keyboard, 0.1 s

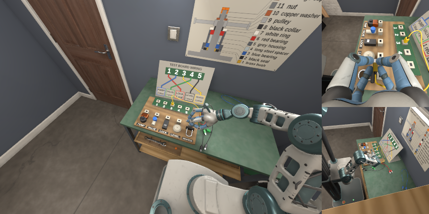R 189 586 351, -73 65 21, 64 54 55, 20, tips 0 -19 156, 16 0 155, 0 20 157, -21 0 157. Base. Head 20 52. Camera 707, 0 79 61, 100 0 0

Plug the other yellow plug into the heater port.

> r1 w2 l1 x15
